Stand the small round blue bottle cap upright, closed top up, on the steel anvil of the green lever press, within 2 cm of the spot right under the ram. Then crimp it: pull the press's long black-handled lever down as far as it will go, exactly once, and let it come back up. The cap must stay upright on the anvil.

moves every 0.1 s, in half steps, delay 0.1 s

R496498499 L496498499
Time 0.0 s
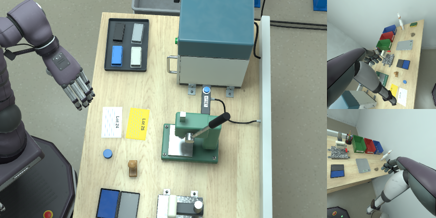C567 R382807326500600500565500424114t515476637i521609641m504609641r487610636l472611618e303822356 L428811399500600500435500576114t515524637i521391641m504391640r487390636l472389618e358824448

Lm500502500
Li498500500m500520499r500512501l500503502
R498500500 Li496500500m500553482r501549491l498528508
Li495500500m502566459r502571464l501567494
Li496500500m503550444r504561438l505576460
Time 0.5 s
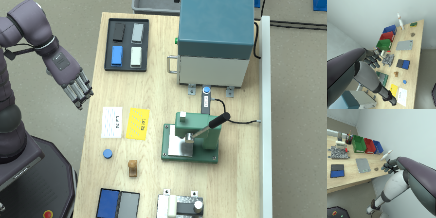C567 R382807327500600500565500424114t515476637i521609641m504609641r487610636l472611618e303822356 L428811399500600500435500576100t515525637i518391641m504429632r488423633l471406625e358824447

Lr503530450l507547439
Lr501506471l504513453
Lm500501494r500500490l502498483
Lt500499500i500501500l501499494
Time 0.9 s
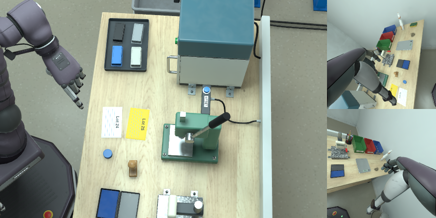C567 R382807327500600500565500424114t515476637i521609641m504609641r487610636l472611618e303822356 L428811399500600500435500576082t515525637i515391641m507465582r491468574l477469566e358824448

L500510498498500502500t500489502i500512500
L503526496497500504500t500487502
L509554498492498509500t500485502i500512500
L513586496487498512500i500512500
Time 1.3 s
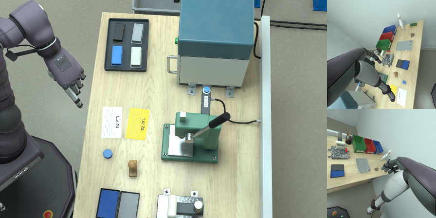C567 R382807327500600500565500424114t515476637i521609641m504609641r487610636l472611618e303822356 L428814399498600499435500576067t515515639i515402641m507465580r491468571l478469563e357824448

L519612496482498517500i500512500
L522628494482496519500i500512500
L522634494480496520500t500496498i500512500
L522636494480496520500t500490499i500510500
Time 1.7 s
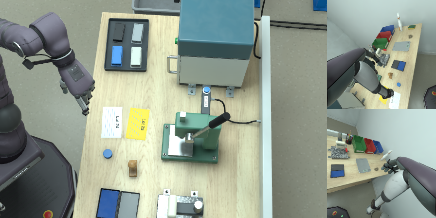C567 R382807327500600500565500424114t515476637i521609641m504609641r487610636l472611618e303822356 L431833397488599490433500575052t515507640i515416641m507465580r491468570l478469563e352826454

L524636494480496520500t500489500i500505500
L524636492480496519500t500489500i500503500
L524638492480496519500t500497500i500506499m500500499r500500499
L522638492480496519500t500486499i501520495m500500497r500499497l500499498
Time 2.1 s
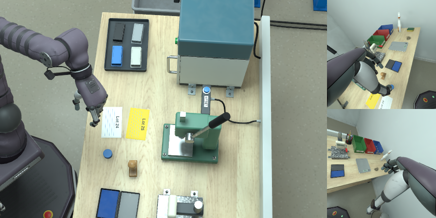C567 R382807327500600500565500424114t515476637i521609641m504609641r487610636l472611618e303822356 L435856396477595478432500573035t515494640i515424641m507465580r491468570l478469563e349829458

L522638494480496520500t499500500i500499500m500500501r501500500l500499500
L522638494480496520500t500499500m500500501r500500501l500500501
L522638494480496519500
L522638494482496517500
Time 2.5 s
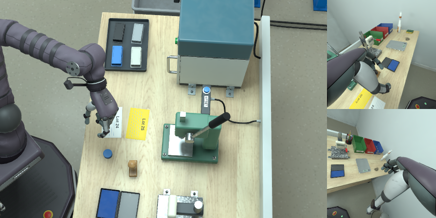C567 R382807327500600500565500424114t515476637i521609641m504609641r487610636l472611618e303822356 L439879394466588467431500572031t515491640i515426640m507465580r491468570l478468563e353829459

L520638494482496517500
L520640494484496517500
L517640495485496515500
L513640494487498514500
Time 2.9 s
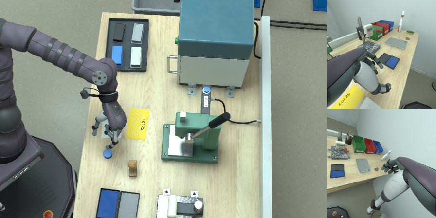C567 R382807327500600500565500424114t515476637i521609641m504609641r487610636l472611618e303822356 L442902393457580458430500571032t515491640i515424640m507465580r491468570l478468563e364828456

L511630496490498510500
L509614498
L508590502498496502500
L504564503
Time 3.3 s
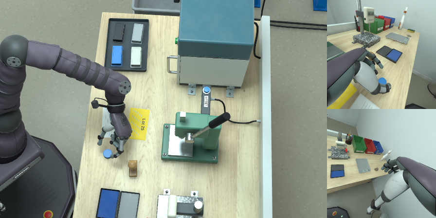C567 R382807326500600500565500424114t515476637i521609641m504609641r487610636l472611618e303822356 L443924391452574453429499571032t515491640i515424640m507465580r491468570l478468563e382826439

L500538502498498500500
L498518502
hold
hold
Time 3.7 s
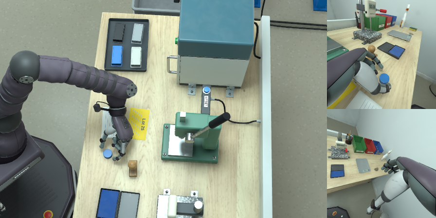C567 R382807326500600500565500424114t515476637i521609641m504609641r487610636l472611618e303822356 L444931392453574452428500570032t515491640i515424640m507465580r491468570l478468563e391828426

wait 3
L496496499
L494494499
hold
hold
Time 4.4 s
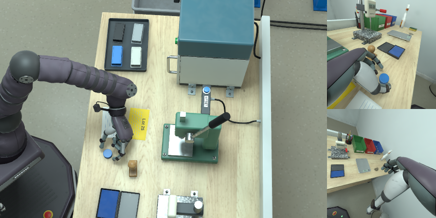C567 R382807326500600500565500424114t515476637i521609641m504609641r487610636l472611618e303822356 L444930392453574452428500570032t515491640i515424640m507465580r491468570l478468563e391828426

hold
hold
L496508499t500494500i500505500
L496520499
L496524499t500495500
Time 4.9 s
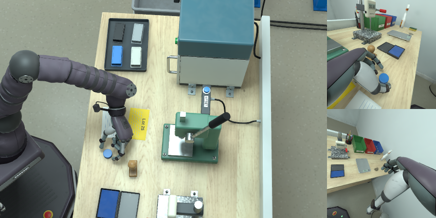C567 R382807326500600500565500424114t515476637i521609641m504609641r487610636l472611618e303822356 L444931392453574452428500570028t515489640i515427640m507465580r491468570l478468563e391828426

L496522499t500499500i500505500
L496514499
Lt500505500i500505500
Li500505500
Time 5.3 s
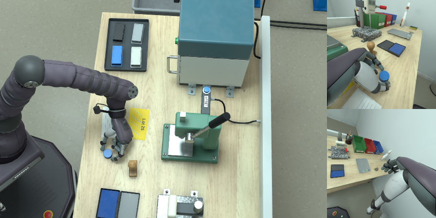C567 R382807326500600500565500424114t515476637i521609641m504609641r487610636l472611618e303822356 L443935391453574452428500570022t515486640i515433640m507465580r491468570l478468563e394829423

Li500505500
Li500505500
Li500505500
Li500505500
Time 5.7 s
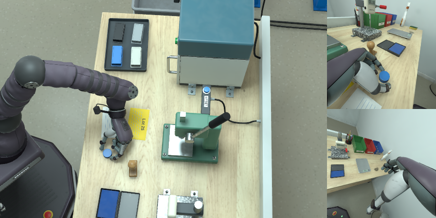C567 R382807326500600500565500424114t515476637i521609641m504609641r487610636l472611618e303822356 L443935391453574452428500570024t515490640i515439641m507465580r491468570l478468563e395829422

Li500505500
Li500505500
L500490502i500505500
L504478503500498500500i500505500
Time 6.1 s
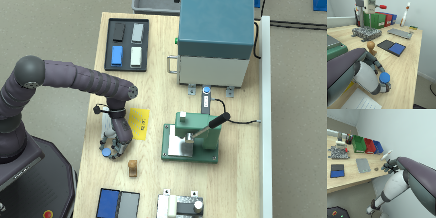C567 R382807326500600500565500424114t515476637i521609641m504609641r487610636l472611618e303822356 L443935391453574452428500570021t515491640i515444641m507465580r491468570l478468563e395829422

L511454506500494500500t500496500i500502499
L522428511500490500500t500491499i500506497m500500498r500500498l500500498
L541412520500480498500t500485498i501510495m500500496r500500496l500500497
L561410530500470498500t501485498i502513495l500500497
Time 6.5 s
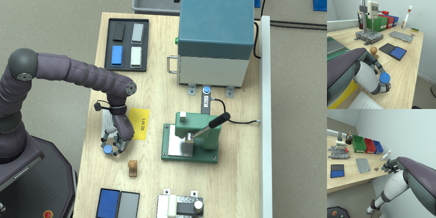C567 R382807326500600500565500424114t515476637i521609641m504609641r487610636l472611618e303822356 L446927392455574450426500567019t515489640i515446640m507465579r491468569l478468562e390827428

L578426538500460500500t501485498i502514494m500500496r500500496l500500497
L588448542500456500500m500500496r500499496l500499497
L592474542500454500500m500500496l500499497
L592492542500452498500i502514495m500500496r500499497l500499497
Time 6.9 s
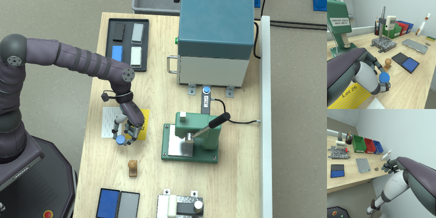C567 R382807327500600500565500424114t515476637i521609641m504609641r487610636l472611618e303822356 L460915398467574442413500549018t515488639i515446640m507465574r491467564l478468558e382827440

L592504540500452498500m500500496r500499497l500499497
L594512541500452498500
L597516537500452500500m500499496r500499497l500499497
L601518534500450500500
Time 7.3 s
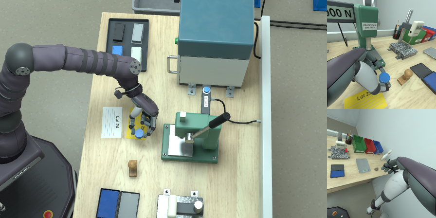C567 R382807327500600500565500424114t515476637i521609641m504609641r487610636l472611618e303822356 L477916405484574435403500523018t515488639i515446641m507465569r491466560l478467555e387827432

L608518523500452498500r500499498l499499498
L612518512500456498500m500499498r500498498l499499499
L605516494500466498500
L592514477e561540441
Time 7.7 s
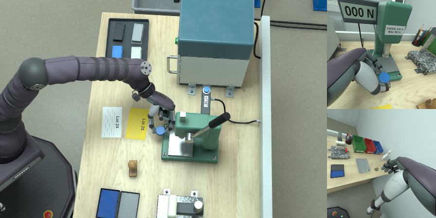C567 R382807326500600500565500424114t515476637i521609641m504609641r487610636l472611618e303822356 L497920408501575433400499497018t515488639i515446641m507463566r491464558l477465552e397831421

L574510468498488498500e551538449
L554510466
L534510474
L518512483
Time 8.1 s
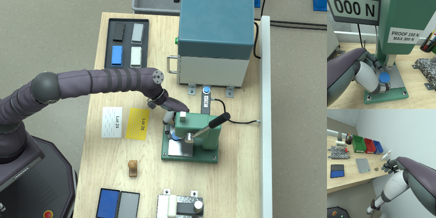C567 R382807326500600500565500424114t515476637i521609641m504609641r487610636l472611618e303822356 L509922404506574433400500490019t515488639i515446641m507463565r491463557l477465552e407837413

L508510491500500500500
hold
hold
hold
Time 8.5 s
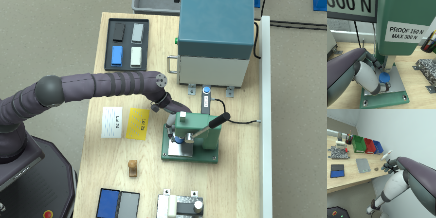C567 R382807326500600500565500424114t515476637i521609641m504609641r487610636l472611618e303822356 L511924402506574433400500490019t515488639i515446641m507463565r491463557l477465552e409839411

Ll500499500
Lt500493500i500507498
Lt500501500i500499500l500501500
Lt500502500i500498500l500501500
Lt500504500i501496500
Lt500509500i500482500m500501504r500502504l500501503
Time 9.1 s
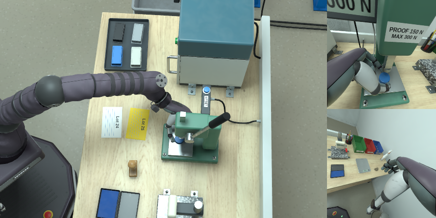C567 R382807326500600500565500424114t515476637i521609641m504609641r487610636l472611618e303822356 L511924402506574433400500490021t515490640i515444641m507463565r491463557l477465552e409839411

Li500482500m500501507r500503507l501502505
Lt500501500i500488500m500501507r500503509l500501507
Lt500494500m500500508r500502508l500501506
Lt500491500m500501507l500501505
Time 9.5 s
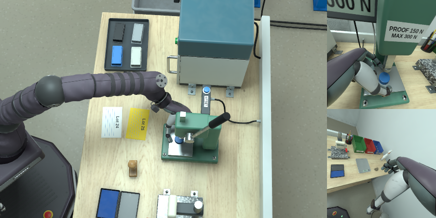C567 R382807326500600500565500424114t515476637i521609641m504609641r487610636l472611618e303822356 L511924402506574433400500490037t515498640i515427641m507464571r491467564l478467557e409839411

Lm500501506r500501503
Lr500500502
Lt500501500i500498500l500500501
L494492509m500500501
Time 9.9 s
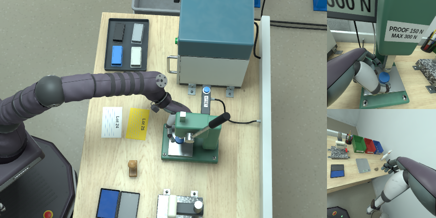C567 R382807326500600500565500424114t515476637i521609641m504609641r487610636l472611618e303822356 L511924402506574433400500490028t515489640i515427641m507465579r491468570l478468562e409839411

L488486522
L477472544
L462458568498500500500
L443444572492498498500
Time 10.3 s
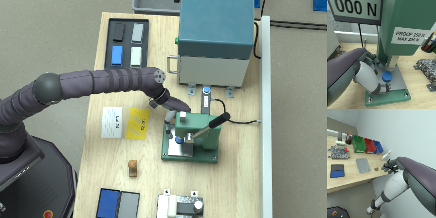C567 R382807326500600500565500424114t515476637i521609641m504609641r487610636l472611618e303822356 L509921406506574433400500490031t515491640i515425641m507465580r491467570l478468563e408838412

L419434560484496499500
L417420537473494501500
L435402520465490501500
L460386508459490502500
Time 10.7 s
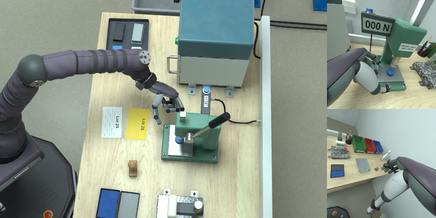C567 R382807326500600500565500424114t515476637i521609641m504609641r487610636l472611618e303822356 L498910415509567426401499487031t515491640i515425641m507465580r491467570l478468563e396831424

L479376504455488501500
L492372500455488501500
L498370500453488501500
L503370496453488499500
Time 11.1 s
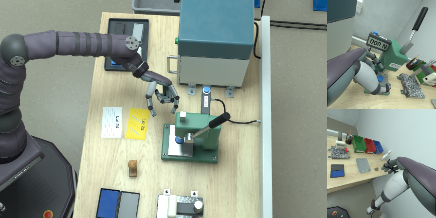C567 R382807327500600500565500424114t515476637i521609641m504609641r487610636l472611618e304822356 L495888415514547413402494481031t515491640i515425641m507465580r491467570l478468563e382827440

L505374495453488499500
L514380491455488499500e475504536
L523388486455488499500
L541404477453488501500
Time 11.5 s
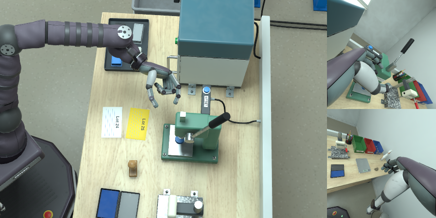C567 R382807327500600500565500424114t515476637i521609641m504609641r487610636l472611618e303822356 L498867414521522405404488476031t515491640i515425641m507465580r491467570l478468563e375828449

L561420471453488501500
L577438462457488500500
L586458458464490499500e596502364
L592472455468490498500
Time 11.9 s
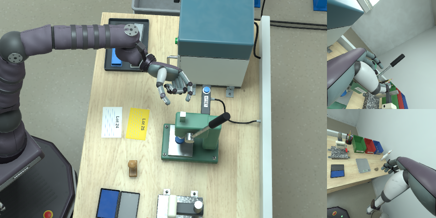C567 R382807327500600500565500424114t515476637i521609641m504609641r487610636l472611618e303821356 L508853409527498404406480474031t515491640i515425641m507465580r491467570l478468563e381827442

L599486450470492498500
L605492443470492498500
L596492435474492499500
L581490430480492500500t500494500i500506500
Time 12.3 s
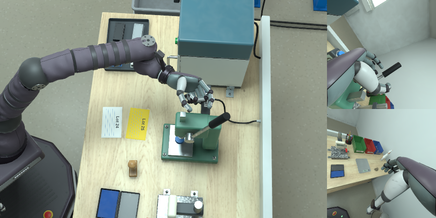C567 R382807326500600500565500424114t515476637i521609641m504609641r487610636l472611618e303822356 L526849400531482407406477474031t515491640i515425641m507465580r491467570l478468563e398831422

L556486432t500489500
L534484439t500490500i500506500
L519486455i500506500
L510488467t500498499i500510497m500500499r500500499l500500499
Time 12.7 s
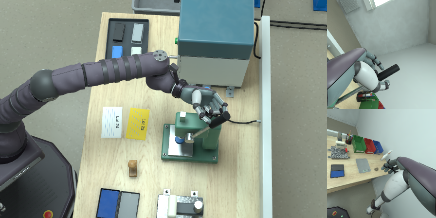C567 R382807326500600500565500424114t515476637i521609641m504609641r487610636l472611618e303822356 L535846389533475409407475473018t515481640i515432641m507465580r491467570l478468563e405836414

L504492480t500499500i500503500m499500500r500501500l501500500
Lt501492498i501510497m500500499r500500499l500500499
L496496497t501483496i502516494m500500496r500500496l500500497
Lt500502501i500498501m500500501r500500501l500500501
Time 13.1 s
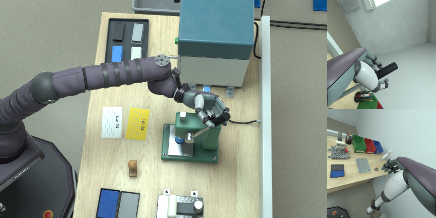C567 R382807326500600500565500424114t515476637i521609641m504609641r487610636l472611618e303822356 L537846386534475409407475472009t516476639i516440640m507465579r491468569l478468562e406837412

Li499493502r500500502l500500501
Lt499511502i498491502l500500502
Lt500504500i499496500m500499502
L492496500500502498500i499500500
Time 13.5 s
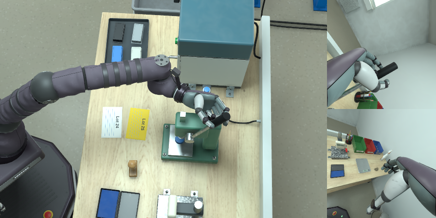C567 R382807326500600500565500424114t515476637i521609641m504609641r487610636l472611618e303822356 L537845386534475409407475472016t515481640i515435641m506465580r491468570l478468562e406837413

L484492501503502494500t500499500i500502500
L467482504511502488500m500500501e480484508
L444472505516504481500e464472519
L423468507524504472500i501503499m500500499
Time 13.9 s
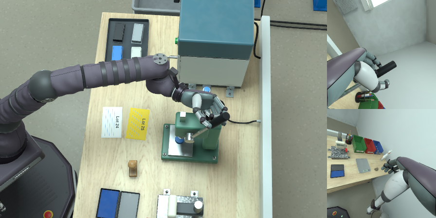C567 R382808326500600500565500424114t515476637i521609641m504609641r487610636l472611618e303822356 L534845386532477408406479472017t515480640i514433641m507465581r491468570l478468562e405836413

L406468510529504467500i501504499m500500499
L396474510531502465500i501505499
L392482511531500465500
L392494509531498465500i501506499
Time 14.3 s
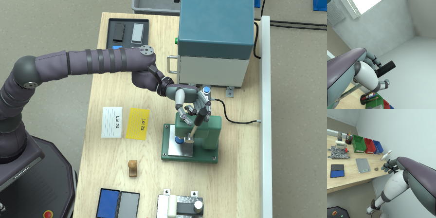C567 R382807326500600500565500424114t515476637i521609641m504609641r487610636l472611618e303821356 L519840387528487405404501472016t515480640i515433641m507465580r491468570l478468562e394829422

L390504509532498463500
L391516507532496463500i501506498
L391524507532492463500
L393534506532490463500
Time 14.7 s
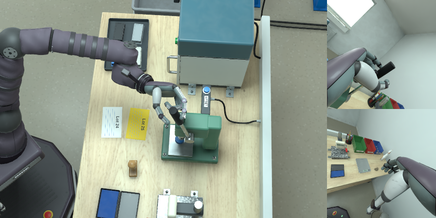C567 R382807327500600500565500424114t515476637i521609641m504609641r487610636l472611618e303822356 L501842389529497404408526472015t515480640i515436641m507465580r491468570l478468562e379827446

L395542504532488463500
L400550503530486463500
L405558504527484465500
L412568501527482465500i500503499
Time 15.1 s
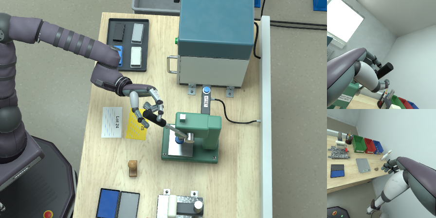C567 R382807327500600500565500424114t515476637i521609641m504609641r487610636l472611618e303822356 L485850390537507407418549471015t515480640i515437640m507465580r491468570l478468562e367832463

L418578500525480464500
L427584500523478464500e489496496
L437588500521476465500e512490482
L449584500518478469500e533484468
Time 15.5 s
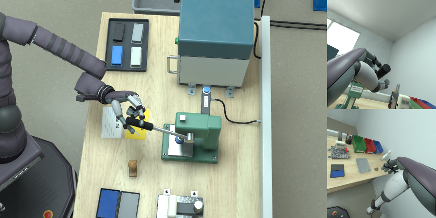C567 R382807327500600500565500424114t515476637i521609641m504609641r487610636l472611618e303822356 L473864391550511414434569471015t515480640i515437640m507465580r491468570l478468562e360833465

L462576499514480472500e550480455
L472558499510484480500i500502500e552482451
L482542498507488485500e543486457
L488524500e530490469
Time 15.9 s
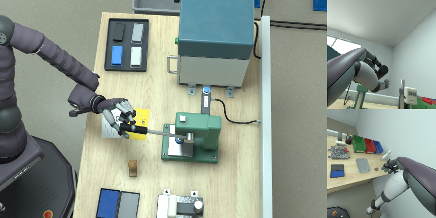C567 R382807327500600500565500424114t515476637i521609641m504609641r487610636l472611618e303822356 L467875391561509421448580469016t515480640i515434641m507465580r491468570l478468562e366830459

L494518501503496496500e520494480
Li500510497
L498510500i499513497
Li499516496
